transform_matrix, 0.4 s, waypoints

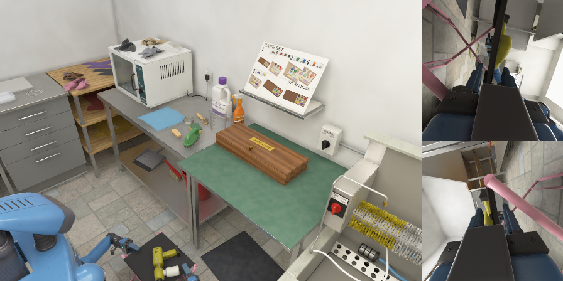R 602 -140 292, 30 95 0, 0 0 -100, 44. L 470 162 293, 32 -95 0, 0 0 100, 44. Base. Camera -52 -1026 1949, 59 59 -56, 71 -70 0
right matrix: 0.954 -0.003 0.301 0.602 -0.301 -0.001 0.954 -0.140 -0.003 -1.000 -0.002 0.292; gripper: 0.044
left matrix: 0.947 0.002 0.321 0.470 0.321 0.002 -0.947 0.162 -0.003 1.000 0.001 0.293; gripper: 0.044
base: 0.000 0.000 0.000

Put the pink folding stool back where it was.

right matrix: 0.953 -0.003 0.303 0.600 -0.303 -0.001 0.953 -0.147 -0.003 -1.000 -0.002 0.291
left matrix: 0.947 0.003 0.320 0.468 0.320 0.002 -0.947 0.169 -0.003 1.000 0.001 0.292
